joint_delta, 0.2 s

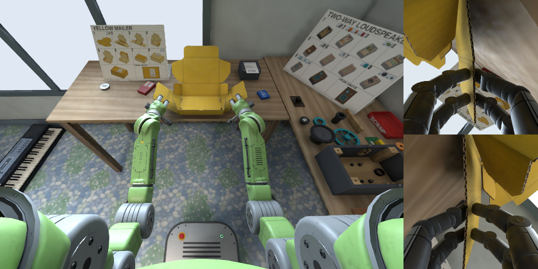R joints -1 -5 32 85 13 -50 -33, 704 -183 85, 94 2 -35, 23 73 65, 0, tips 18 -6 146, 18 8 146, -18 6 144, -18 -9 147. L joints 1 -14 47 76 11 -46 -33, 696 210 84, 93 2 -35, -26 71 -65, 0, tips 18 7 146, 18 -7 146, -18 -6 145, -18 8 146. Torso joints 607. Base. Head 0 55. Camera 104 0 643, 57 0 -82, 0 -100 0

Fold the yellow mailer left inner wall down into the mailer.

R499501500498499497503500t500499500i500502500m500502500r500499499 L500502502498505493500500t500501499i500500500m500498499r500501499 B500500500
